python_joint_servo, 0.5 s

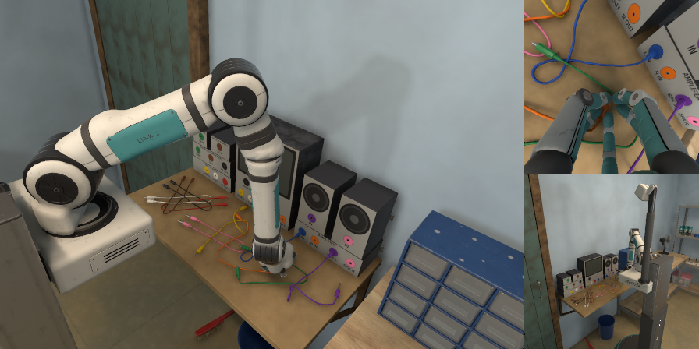R joints 38 57 116 -70 -36 118, 525 -188 47, 58 25 -78, 16 -97 -19, 24, tips 0 -16 147, 15 -5 146, 9 13 147, -20 18 151, -27 -3 151. Torso joints 893. Base. Camera -96 -623 853, 63 55 -55, 69 -72 7
arm.servo_j([0.666, 0.997, 2.022, -1.220, -0.633, 2.061])
arm.gripper.move(0.024)
arm.move_thumb(0.000, -0.016, 0.147)
arm.move_index(0.015, -0.005, 0.146)
arm.move_middle(0.009, 0.013, 0.147)
arm.move_ring(-0.020, 0.018, 0.151)
arm.move_little(-0.027, -0.003, 0.151)
torso.move(0.893)
base.move(0.000, 0.000, 0.000)

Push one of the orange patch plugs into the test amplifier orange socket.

arm.servo_j([0.540, 0.977, 1.962, -0.831, -0.535, 2.121])
arm.gripper.move(0.005)
arm.move_middle(0.009, 0.013, 0.146)
arm.move_ring(-0.013, -0.001, 0.142)
arm.move_little(-0.011, 0.007, 0.142)
